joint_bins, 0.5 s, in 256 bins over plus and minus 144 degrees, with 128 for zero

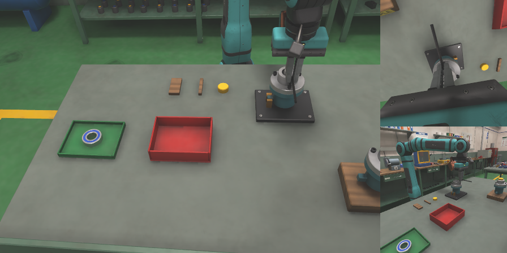R joints -19 -11 107 0 85 -165, 514 153 140, -2 0 -100, 7 -100 0, 4. Camera 1178 55 662, -67 -16 -73, -16 98 -7

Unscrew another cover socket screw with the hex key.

128 128 128 128 128 175 1
